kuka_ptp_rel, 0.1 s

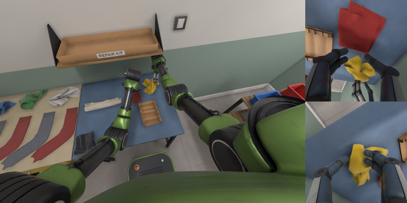R joints -2 49 43 -11 -71 -152, 741 -203 827, -25 12 -96, -87 40 28, 36, tips 0 -27 146, 12 26 146, -12 26 147. L joints -26 28 87 -22 -78 -141, 649 -20 878, 7 -9 -99, 97 23 5, 38, tips 0 28 146, 12 -27 147, -12 -27 147. Torso joints 559. Base. Camera 102 -17 1550, 51 -12 -85, -23 -97 0

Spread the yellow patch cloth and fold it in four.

R: PTP_REL {A1 -0.02, A2 0.19, A3 -0.38, A4 0.09, A5 0.17, A6 -0.20}
R: GRIP(36.0)
L: GRIP(38.2)
